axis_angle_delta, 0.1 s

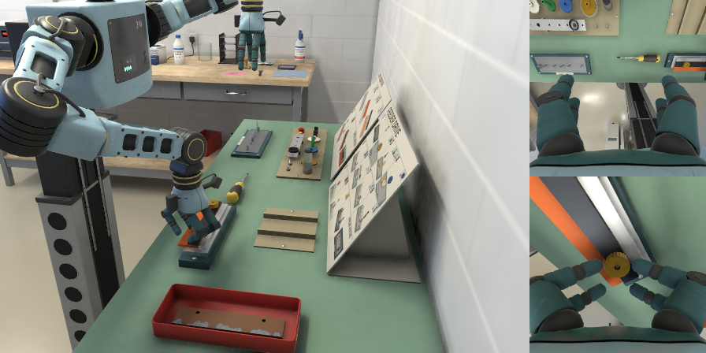R 331 -250 43, 0 0 -100, 85 -53 0, 31, tips 19 -24 109, 19 24 109, -19 23 109, -19 -23 109. L 381 199 355, 0 0 -100, 0 -100 0, 112, tips 19 66 131, 19 -66 131, -19 -66 131, -19 66 131. Base. Camera 638 -1050 577, -16 90 -41, 98 18 0

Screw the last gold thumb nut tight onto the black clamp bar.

right position: 1.2 -0.3 -0.1; rotation: 0.00 -0.01 1.00 38.0; thumb: 0.0 0.0 0.0; index: 0.0 0.0 0.0; middle: 0.0 0.0 0.0; ring: 0.0 0.0 0.0
left position: 0.0 0.0 0.0; rotation: -0.96 -0.27 -0.05 0.1
base: 0.0 0.0 0.0
